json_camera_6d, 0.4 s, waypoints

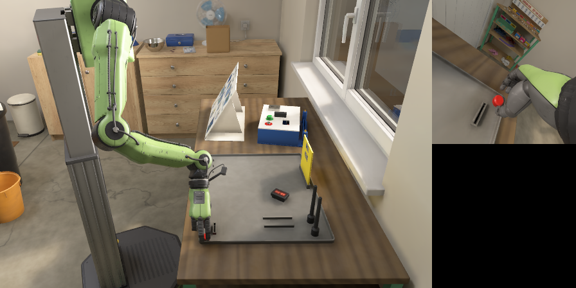R -35 275 1107, 3 88 47, 0 47 -88, 41, tips 15 19 124, 24 74 125, 6 75 125, -10 41 66. Base. Camera 825, -2 -87 -49
{"arm": {"position": [-0.035, 0.275, 1.107], "rotation": [1.000, -0.024, -0.015, -0.002, 0.467, -0.884], "gripper": 0.041, "thumb": [0.015, 0.019, 0.124], "index": [0.024, 0.074, 0.125], "middle": [0.006, 0.075, 0.125], "ring": [-0.010, 0.041, 0.066]}, "base": [0.000, 0.000, 0.000]}

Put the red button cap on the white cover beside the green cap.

{"arm": {"position": [-0.034, 0.288, 1.112], "rotation": [0.999, -0.031, -0.012, 0.005, 0.484, -0.875], "gripper": 0.042, "thumb": [0.015, 0.018, 0.124], "index": [0.024, 0.074, 0.125], "middle": [0.007, 0.075, 0.125], "ring": [-0.010, 0.040, 0.065]}, "base": [0.000, 0.000, 0.000]}
